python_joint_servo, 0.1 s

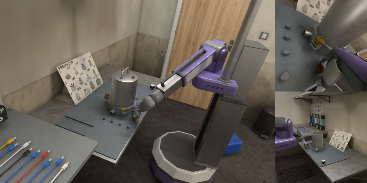R joints -51 63 136 -37 -76 117, 475 351 726, 0 0 -100, 61 -79 0, 24, tips 15 18 122, 15 76 123, 6 36 87, -8 31 78, -18 32 70. Torso joints 706. Base. Camera 324 1434 1555, 13 -86 -49, -97 -22 14
arm.servo_j([-0.893, 1.103, 0.136, -0.646, -1.330, 2.036])
arm.gripper.move(0.024)
arm.move_thumb(0.015, 0.018, 0.122)
arm.move_index(0.015, 0.076, 0.123)
arm.move_middle(0.006, 0.036, 0.087)
arm.move_ring(-0.008, 0.031, 0.078)
arm.move_little(-0.018, 0.032, 0.070)
torso.move(0.706)
base.move(0.000, 0.000, 0.000)

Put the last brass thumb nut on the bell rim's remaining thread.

arm.gripper.move(0.015)
arm.move_thumb(0.015, 0.024, 0.122)
arm.move_index(0.015, 0.068, 0.123)
